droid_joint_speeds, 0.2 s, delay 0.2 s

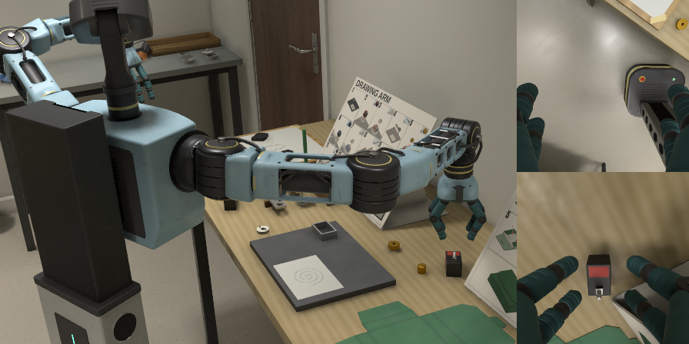R joints 82 71 -84 72 88 -87 63, 494 -507 87, 1 -1 -100, 47 -88 1, 42, tips 19 -29 131, 19 29 131, -19 29 131, -19 -29 131. L joints -2 121 11 98 -58 93 -78, 405 426 290, 0 0 -100, 0 -100 0, 112, tips 19 66 131, 19 -66 131, -19 -66 131, -19 66 131. Torso joints 645. Base. Camera -742 -1055 830, 68 61 -40, 64 -76 -8

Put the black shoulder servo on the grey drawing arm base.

[0.00, 0.01, 0.00, 0.01, 0.00, 0.00, 0.00, 0.62, 0.000, 0.000, 0.000, 0.000, 0.000, 0.000, 0.000, 0.000, 0.000, 0.000, 0.000, 0.000, 0.01, 0.00, 0.00, 0.01, 0.00, 0.00, 0.01, 0.00, 0.000, 0.000, 0.000, 0.000, 0.000, 0.000, 0.000, 0.000, 0.000, 0.000, 0.000, 0.000, 0.000, 0.000, 0.000, 0.00]
